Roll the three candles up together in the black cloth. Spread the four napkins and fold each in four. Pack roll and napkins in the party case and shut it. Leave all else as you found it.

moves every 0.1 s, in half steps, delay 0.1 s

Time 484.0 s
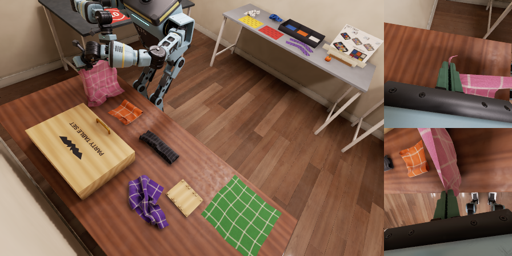C550 R414699541518591464425537555002e350660616 L380699500445579528563516576002e484663505

R484514516 L484514513498496496500
R489510512 L487510508499498497500
R493508507 L492508504499498497500
hold
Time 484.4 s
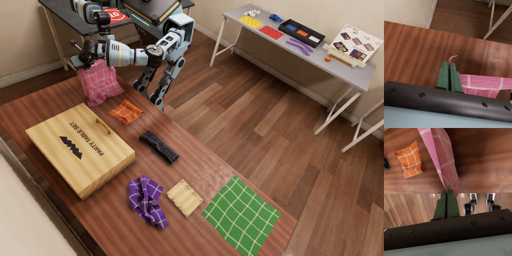C550 R411701543518591463425537555002e348662618 L377701502447580527562515577002e481663506

L498500499
hold
hold
L499500497
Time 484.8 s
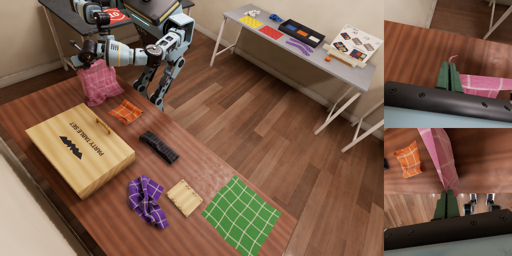C550 R411701543518591464425537555002e348662619 L377702502447581526562515577002e481663506

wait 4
R504500498 L503500495 B500498500
R509500494 L508500491 B500495500
R512500493e507492490 L510500490 B500493501
R514498490 L512500489 B500491501
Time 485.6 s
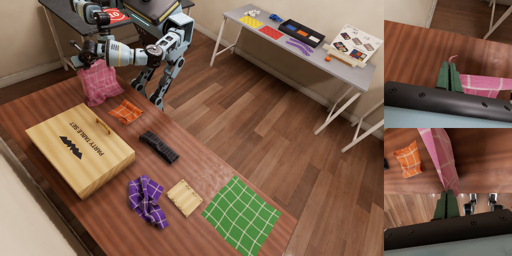C550 R411701543518591464425537555002e348661618 L377702502447581526561515577002e481663507

R516498487 L517500485 B501489501
R520500485 L520500482 B501487501
R521500483 L520500482 B501486501
R521500483 L520500482e516496494 B500485500
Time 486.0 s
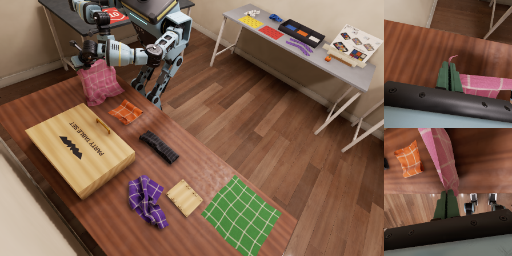C550 R411701543518591464425537555002e347661617 L377702502447581526561515578002e480664509

R524500482 L522498479e516496494 B500485500
R524500482 L523498480e519498493 B500485501
R522500481 L522502481500502500500e518500495 B501486501
R522500481500502500500 L521500480 B501486501
